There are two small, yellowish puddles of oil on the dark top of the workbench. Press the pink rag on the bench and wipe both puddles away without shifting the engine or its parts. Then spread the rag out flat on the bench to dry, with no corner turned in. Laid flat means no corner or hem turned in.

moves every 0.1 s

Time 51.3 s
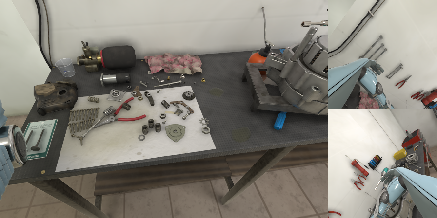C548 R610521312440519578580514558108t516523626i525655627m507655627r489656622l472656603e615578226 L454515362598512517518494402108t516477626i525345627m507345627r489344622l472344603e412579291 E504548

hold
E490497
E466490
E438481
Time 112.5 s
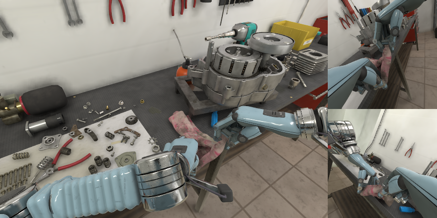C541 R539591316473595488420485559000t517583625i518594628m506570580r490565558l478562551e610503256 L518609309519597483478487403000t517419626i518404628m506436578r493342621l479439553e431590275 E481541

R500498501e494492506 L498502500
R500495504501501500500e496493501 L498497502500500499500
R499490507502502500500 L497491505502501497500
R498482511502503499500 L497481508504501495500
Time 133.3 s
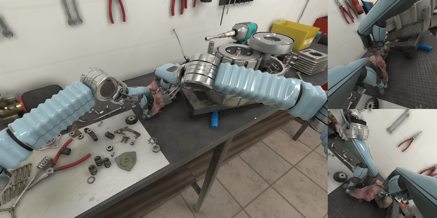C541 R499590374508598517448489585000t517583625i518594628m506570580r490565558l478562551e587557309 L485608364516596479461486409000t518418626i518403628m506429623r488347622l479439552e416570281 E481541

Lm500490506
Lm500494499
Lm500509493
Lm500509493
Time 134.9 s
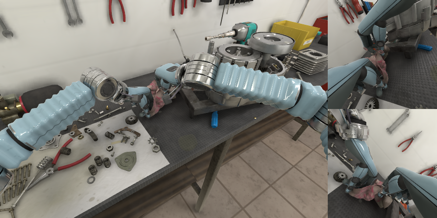C541 R499590374508598517448489585000t517583625i518594628m506570580r490565558l478562551e587557309 L485608364515596478460486409000t517418626i518404628m506442607r488347622l479439552e416570281 E481541

R500501500 L499501499500509500500m500506491
R500504498e500498500 L499504498500510500500m500506491
R500506495 L499506495500509500500
R500504491 L498504490500506500500m500506491
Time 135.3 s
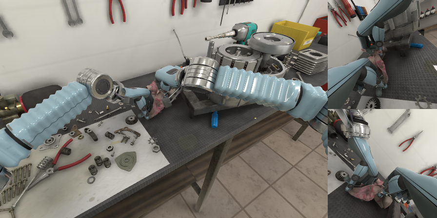C541 R499592373508598517448489585000t517583625i518594628m506570580r490565558l478562551e588557308 L484609363512597477448487416000t517418626i518404628m506443606r488345621l479439552e416570281 E481541

R500502490 L497504487r501501501
R505500494 L505504493r502504502
R511500499 L515503500m500506491r502507504
R506500496 L509503494r502509504
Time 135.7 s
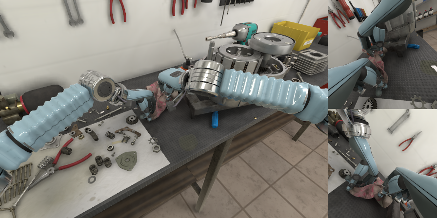C541 R502592371508598518448489585000t517583625i518594628m506570580r490565558l478562551e590557306 L487609361512597478447488416000t517418626i518404628m506443604r489348623l479439552e416571280 E481541

R497500490 L495504485r502507504
R498499492 L497504489m500506491r501506503
R506500499 L509504499r498505502
R514500504 L518504504r496504501
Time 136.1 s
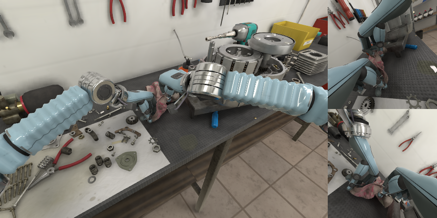C541 R503592369508598518448489585000t517583625i518594628m506570580r490565558l478562551e592557306 L488609359512597479448488416000t517418626i518404628m506444603r489353624l479439552e415572280 E481541

R514500504 L519505503m500506491r496498498
R504500499 L507505497r498490496
R496500494 L496505490r501488496
R492500491 L489505487m500505492r504488495e487500492
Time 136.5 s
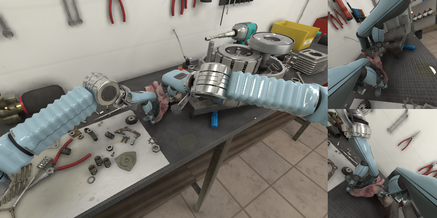C541 R504592367508598517448489585000t517583625i518594628m506570580r490565558l478562551e594556304 L489609357512597478447487416000t517418626i518404628m506445601r487344620l479439552e416572280 E481541

R493500491 L490504488m500505492r507492497
R500500496 L500502495r507500501
R509500502 L512500503m500504492r504505504
R514500506 L519500508
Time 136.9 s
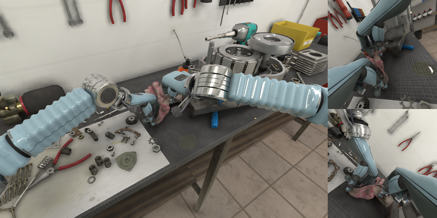C541 R506592367508598518448489585000t517583625i518594628m506570580r490565558l478562551e594556304 L491610357512597477448487416000t517418626i518404628m506445599r494342620l479439552e415572279 E481541

R514500505 L519501507
R505500499 L507502499m500504492
R497499492 L496503490r500499501
R499499492 L499503490
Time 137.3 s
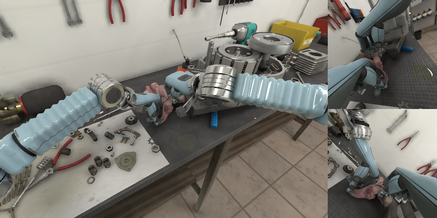C541 R507592365508598518448489584000t517583625i518594628m506570580r490565558l478562551e596555302 L493610356512597478447487416000t517418626i518404628m506445598r494340620l479439552e417572280 E481541

R507500495 L508502494m501504492
R512500492 L514502491
R512500486 L514502485
R506500488 L508502487
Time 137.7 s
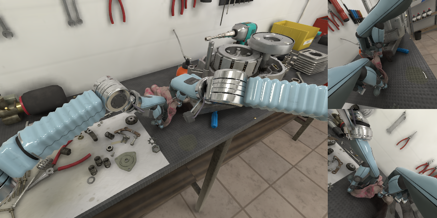C541 R512592361508598518448489585000t517583625i518594628m506570580r490565558l478562551e600552298 L498609352512597478448487416000t517418626i518404628m506445597r493341621l479439552e417573280 E481541

Lm500504492
hold
R501500500 L500502499
hold
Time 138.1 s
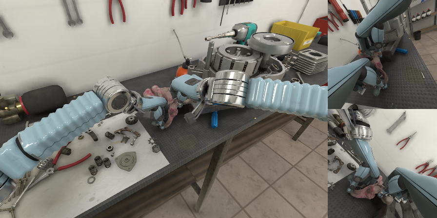C541 R512592361508598517448489585000t517583625i518594628m506570580r490565558l478562551e601552297 L498609352512597478447487416000t517418626i518404628m506445596r493341621l479439552e417573280 E481541

R500500500 Lm500503493
R500500500499500499500 L500502499499500500500
R502501498498502499500 L499500499500500499500m500503493
R504502494497504499500 L498498500501499497500m500503493
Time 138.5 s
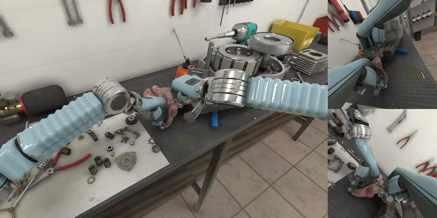C541 R513593360509598515450491586000t517583625i518594628m506570580r490565558l478562551e601552297 L498609351514597478448489416000t517418626i518404628m506445595r493343622l479439552e417574279 E481541

R507503489496506497500 L497493501502498494500m500503493r501502501
R509504486494508495500 L496488501504497491500m500503493
R510507484492510495500 L495486501505496490500m500503493
R508510483492511495500e492502509 L494486502505496489500m500503493
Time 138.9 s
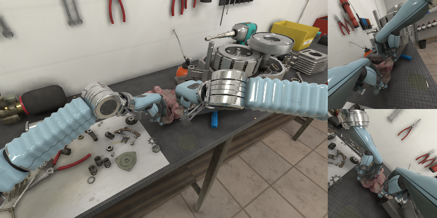C541 R517595353516599504461502592000t517584625i518595628m506570580r490565558l478562551e600552299 L497604353528595485451501413000t517418626i518404628m506445594r494344622l479439552e414577275 E481541

R504514485492511495500 L495487502506497489500m500503493
R499517487493509495500 L496489501506497489500m500503493
R495520489494508496500 L497490500506497490500
R494520490494508497500 L498491499505497491500m501503493
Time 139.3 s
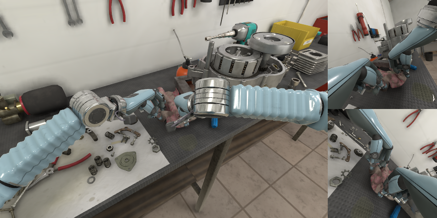C541 R517603347522597491475514596000t517584625i518595628m506570580r490565558l478562551e593557304 L496599353543590495457516411000t517418626i518403628m506444593r494344622l479439552e411583269 E481541

R494519491495507497500 L499492499505497492500
R494517493496505497500 L499493500504498493500m500503493
R496512495497504498500 L500495499503499494500m500503493
R498507497498502499500 L500497499502499496500
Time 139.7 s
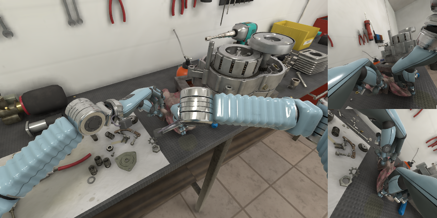C541 R515610344524596484483520596000t517584625i518595628m506570580r490565558l478562551e587563307 L496596354552586502461525411000t517418626i517403628m506444592r494344622l479439552e410587265 E481541

R499503498499501499500 Lm500503493
hold
Lm500503493
R500500500
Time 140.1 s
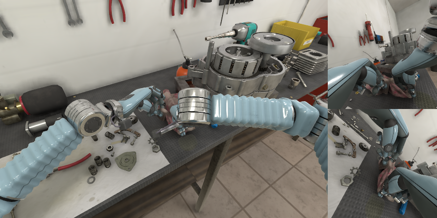C541 R515610344524596484483521596000t517584625i518595628m506570580r490565558l478562551e586564308 L496596354552585502462526411000t517418626i517403628m506444592r494344622l479439552e410588264 E481541

hold
R498500497 L498500498m500503493
R489502488 L493502491
R486503484 L491503487
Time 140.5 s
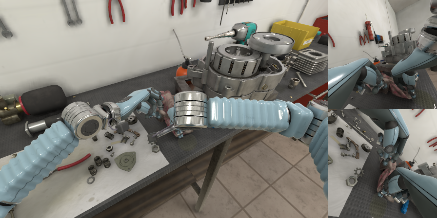C541 R512611341524596484483520596000t517584625i518595628m506570580r490565558l478562551e584565308 L494597351552585502462526411000t517418626i517403628m505444591r494344622l479439552e409588262 E481541

R501502494500500500500 L502501494m501503493
R521502506 L516500504
R535502515e535479483 L526500510
R533502514499499501500e532477482 L523500508m500503493
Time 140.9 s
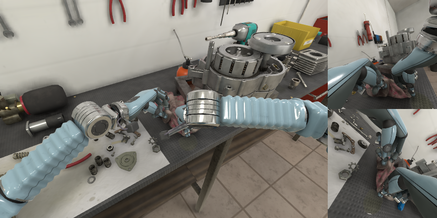C541 R520611344524596484483521596000t517584625i518595628m506570580r490565558l478562551e590562305 L501597353552585502462526411000t517418626i517403628m506444591r494344622l479439552e413590264 E481541

R508502498498497502500e516493490 L504500497
R483502482498495502500e495508502 L485500486
R468502473498493503500e484516508 L476499481
R471502476498493503500e486511508 L480499483
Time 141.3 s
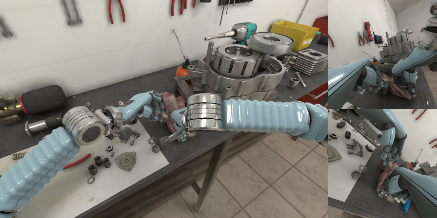C541 R513611337521596484474522594000t517584625i518595628m506570580r490565558l478562551e591563305 L495597347552585503462526411000t517418626i517403628m506444590r494344622l479439552e410590261 E481541

R500502494498494503500e511494493 L501500495
R527502510497494503500 L521500507m500502493
R541501518497494503500 L530500512
R537501515498494504500 L525500509
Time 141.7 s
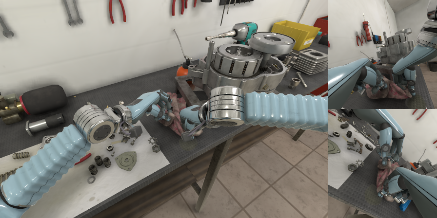C541 R523611341518597482464524590000t517584625i518595628m506570580r490565558l478562551e600555297 L503597350552585502462525411000t517418626i517403628m506444589r494344622l479439552e413591263 E481541

R509501499498494503500 L505499497m500502493
R481501482498494502500 L485500486
R467501474497494503500 L475500481m501502493
R471501478497494503500 L480499483
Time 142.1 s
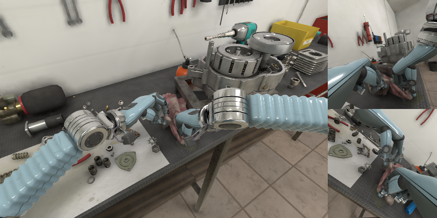C541 R517611335515597480456525587000t517584625i518595628m506570580r490565558l478562551e602554296 L499597345552585502462526411000t517418626i517403628m505443588r494344622l479439552e411592259 E481541

R499502495497494503500 L500499496m501502493
R527502510497494503500 L520500507m500502493
R541502518498495502500 L529500512
R536501516499496501500 L525500509m500502493
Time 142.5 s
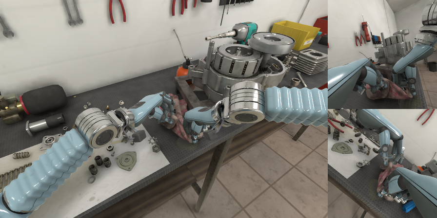C541 R525611338513597478447526581000t517584625i518595628m506570580r490565558l478562551e607546290 L505597347552585502462526411000t517418626i517403628m506443586r494344622l479439552e414593262 E481541

R509501499499497501500 L505500497
R481501483499497501500 L485500486e485500486
R467501474499496501500 L476500481m500502493e477499480
R472501477499496501500 L480499483
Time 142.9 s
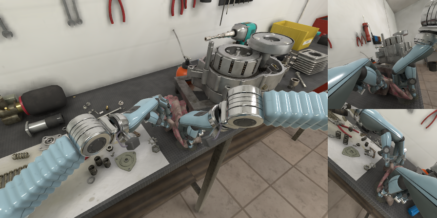C541 R518611331513597477443526578000t517584625i518595628m506570580r490565558l478562551e607548290 L500597341552585503462526411000t517418626i517403628m506443584r494344622l479439552e411594258 E481541

R500501494499496501500 L500500495500500500500m500501494
R526501510498496502500 L520500507m501501494
R539502518498496502500m501499496 L529500512
R536501516499497501500 L525499509m501501494
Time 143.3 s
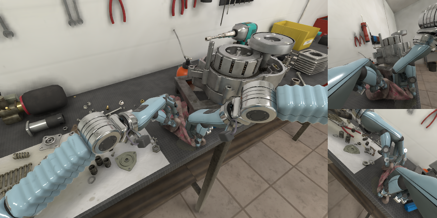C541 R527611334512596476437526573000t517584625i518595628m506570580r490565558l478562551e610540285 L508597343552585502462526411000t517418626i517403628m506443583r494344622l479439552e415595261 E481541

R509501500500497501500 L504500497
R481501483500497501500e497508507 L484499486m500501494
R468501474499496501500 L476499481
R472501478499496500500 L481500484m500501494
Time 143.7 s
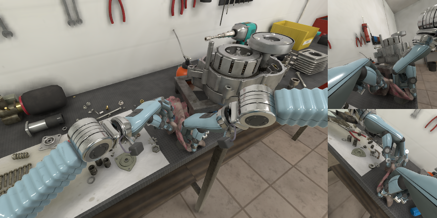C541 R520611328511596476433526570000t517584625i518595628m506570580r490565558l478562551e610540286 L502597338552585503462526411000t517418626i517403628m506442582r494344622l479439552e413596257 E481541

R499501495498497501500 L501501496
R526501510498497501500 L519500507
R540501518 L528499511
R535501516 L524500509m501501494
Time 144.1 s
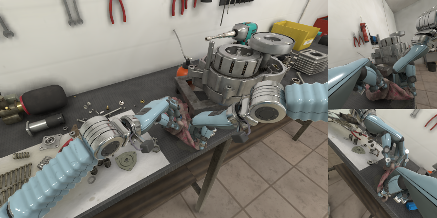C541 R529611331511596474431526567000t517584625i518595628m506570580r490565558l478562551e611534283 L510597340552585502462526411000t517418626i517403628m506442582r494344622l479439552e417596260 E481541

R507501500 L504500498
R480501485 L484499487
R470501479 L477500484m500501494
R473501481501500500500 L480500487
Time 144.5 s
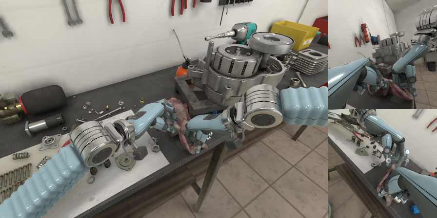C541 R522611326512596475431526567000t517584625i518595628m506570580r490565558l478562551e611536284 L504597336552585503462526411000t517418626i517403628m506442582r494344622l479439552e414597256 E481541

R484501489 L489500493
hold
hold
hold
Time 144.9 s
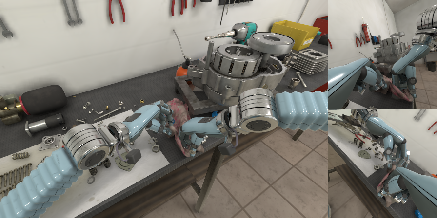C541 R519611324511596475431526568000t517584625i518594628m506570580r490565558l478562551e610540285 L502597335552585503462526411000t517418625i517403628m505442581r494344622l479439552e411597254 E481541

hold
hold
hold
hold
